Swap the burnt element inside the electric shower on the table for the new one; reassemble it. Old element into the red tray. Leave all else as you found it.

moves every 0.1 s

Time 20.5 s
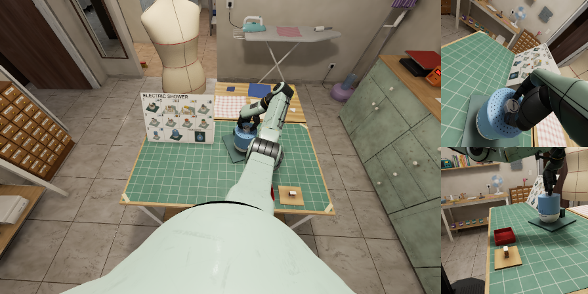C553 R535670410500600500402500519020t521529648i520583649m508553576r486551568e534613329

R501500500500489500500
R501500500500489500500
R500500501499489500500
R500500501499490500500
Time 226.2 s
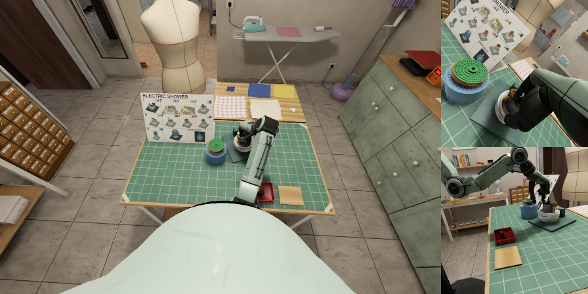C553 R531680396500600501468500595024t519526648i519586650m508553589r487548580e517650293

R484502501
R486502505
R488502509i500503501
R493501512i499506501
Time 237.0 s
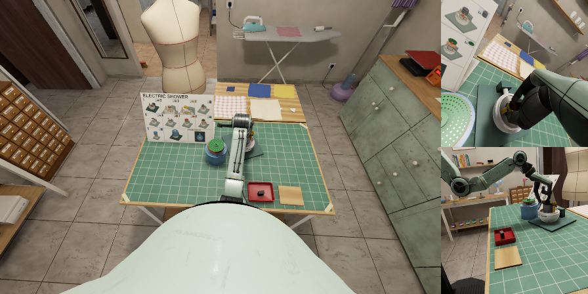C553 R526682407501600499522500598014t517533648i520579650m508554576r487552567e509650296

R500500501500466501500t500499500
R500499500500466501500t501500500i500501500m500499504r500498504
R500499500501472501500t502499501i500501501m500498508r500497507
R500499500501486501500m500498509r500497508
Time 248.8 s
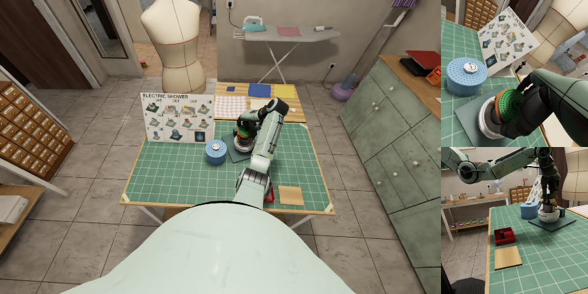C553 R535677410500600500433500574056t520505649i520607650m508554576r487552568e527634313

R500500500
hold
R500501500
R500504500
R499508500
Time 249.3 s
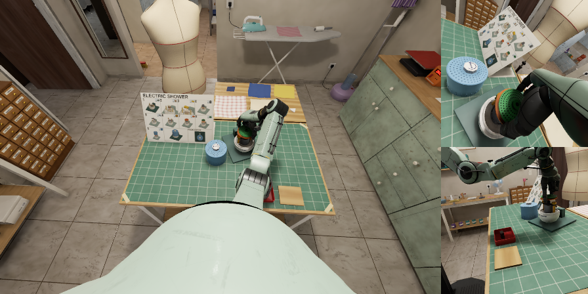C553 R535678410500600500433500574056t520505649i520607650m508554576r487552568e527634313

R499510500t501511500
R500510500
hold
R500501500
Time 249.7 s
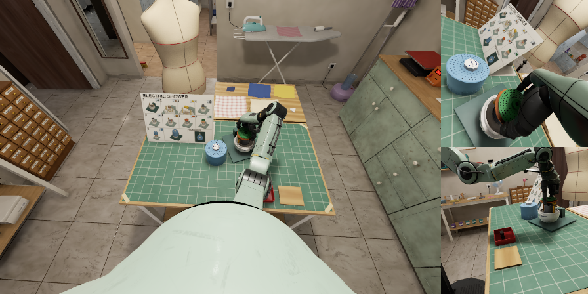C553 R535681410500600500433500574056t520505649i520607650m508554576r487552568e527635312

hold
hold
Rt501508501i500492501
R500500500500499501500t500503500i500497500
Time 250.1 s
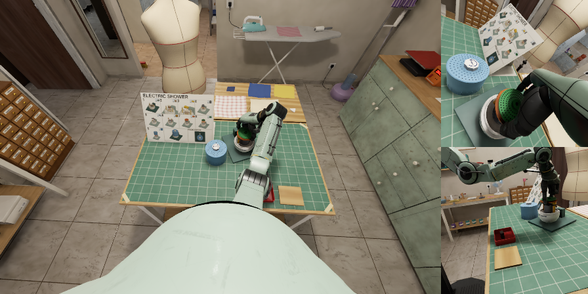C553 R535681410500600500433500574057t520504649i520607650m508554576r487552568e527635312

Rt500499500i500501500
R500500500500501500500
Rt500499500i500501500
R500500500500499500500i500501500
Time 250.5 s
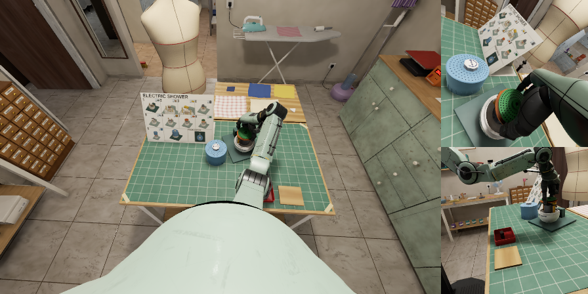C553 R535682410500600500433500574059t520503649i520609650m508554576r487552568e527635312

R500499500500499500500t500497500i500503500
R500498500500501500500t500493500i500506500m500499504r500499503
R500488500t500492500i500508500m500498508r500499506
R500476500m500498509r500499506
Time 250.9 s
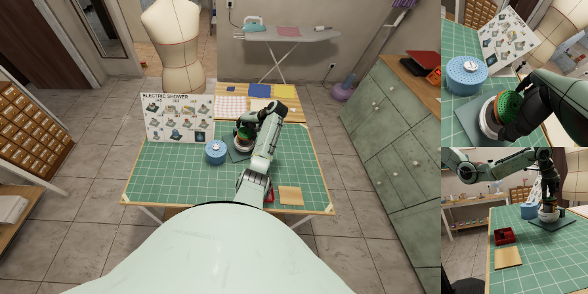C553 R535678410500600500433500575070t520495649i519616650m508552581r487551572e527635312

R500473500m500500507r500499506
R500478499m500501506r500498505
R500487500r500498505
Rm500500503
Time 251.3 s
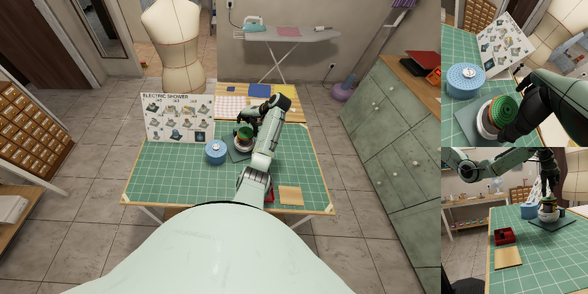C553 R535670410500600500433500575072t520494649i520618650m508553589r487549578e528633314

hold
Rr500500501
R498500499500501500500t500503500i500497500
R489499496500506500500t500506500i500494500
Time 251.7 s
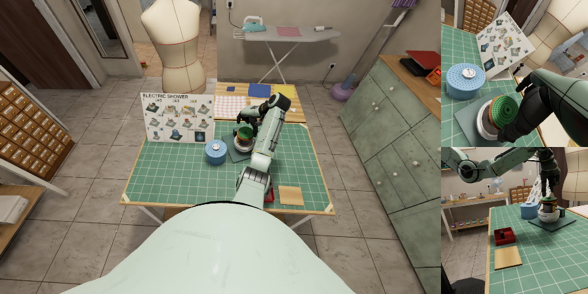C553 R534670410500600500435500576069t520496649i520616650m508552589r487548580e528633314

R478499492500512500500t500509500i500491500
R472499488500516500500t500510500i500490500
R469500487500517500500t500511500i500489500
R469500487500517499500t500511500i500489500
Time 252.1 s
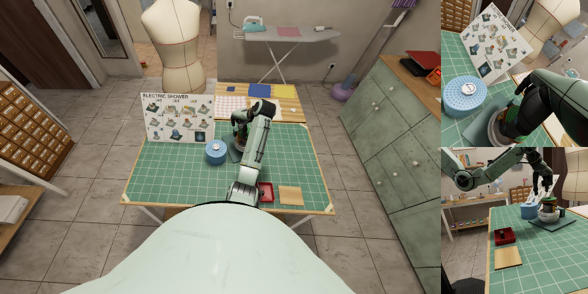C553 R522669405500600500455500589051t520508649i520603650m508552589r487549580e519643305

R469501488500518499500t500512500i500489500
R469503488500518500500t500510500i500495500
R469505488500517500500t500503500i500495500
R469507488499517500500t500502500i500497500
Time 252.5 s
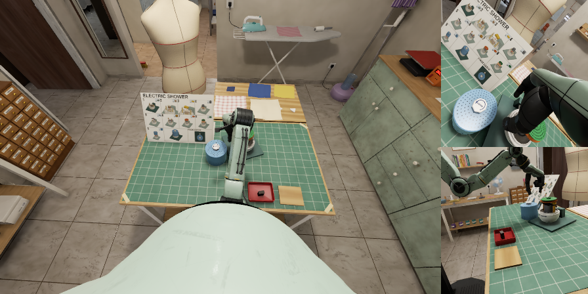C553 R508671399500600500481500598037t520517649i520595650m508552589r487549580e509650295

R469509488499517500500t499500500
R469512488500517500500t500505500i501494500m500500498r500500498
R471514489500516500500t500502500i500499500m500501500r499500500
R480517492500511500500t500503500i500497500r499500500
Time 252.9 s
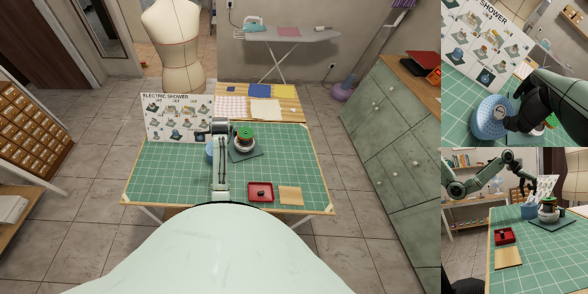C553 R495676394500600500506500600032t520520649i520591650m508553589r486548579e501654287

R489519496500506500500t500499500i499502500m500500501r500500501
R496513498
R499504500t500499500i500502500
R500500500500500500500
